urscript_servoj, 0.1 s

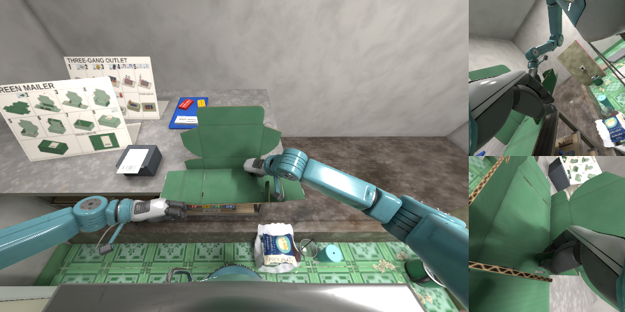R joints 45 34 -64 109 33 -59 -2, 472 -80 869, 29 -14 -95, 46 89 1, 0, tips 14 39 124, 20 51 125, 4 52 125. L joints 10 70 -47 115 146 -31 -108, 308 175 880, 13 -54 -83, -20 81 -56, 3, tips 15 -38 124, 21 -56 125, 4 -56 125. Torso joints 341. Base. Head 0 50. Camera 132 0 1392, 64 0 -77, 0 -100 0
servoj([0.7935, 0.5990, -1.1133, 1.9038, 0.5680, -1.0216, -0.0289]) # right
rq_move(255) # right
set_thumb([0.014, 0.039, 0.124]) # right
set_index([0.020, 0.051, 0.125]) # right
set_middle([0.004, 0.052, 0.125]) # right
servoj([0.1825, 1.2292, -0.8250, 2.0012, 2.5539, -0.5408, -1.8904]) # left
rq_move(247) # left
set_thumb([0.015, -0.038, 0.124]) # left
set_index([0.021, -0.056, 0.125]) # left
set_middle([0.004, -0.056, 0.125]) # left
set_torso([0.341])
set_base([0.000, 0.000, 0.0000])
set_head([0.0002, 0.8790])

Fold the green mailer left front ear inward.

servoj([0.7873, 0.5932, -1.1222, 1.8730, 0.5738, -1.0078, -0.0393]) # right
set_thumb([0.019, 0.071, 0.109]) # right
set_index([0.019, 0.031, 0.115]) # right
set_middle([0.005, 0.041, 0.120]) # right
servoj([0.2587, 1.1387, -0.8111, 1.8717, 2.5354, -0.6410, -1.8531]) # left
rq_move(246) # left
set_thumb([0.015, -0.037, 0.125]) # left
set_index([0.021, -0.056, 0.126]) # left
set_middle([0.004, -0.055, 0.126]) # left
set_base([0.000, 0.000, -0.0003])
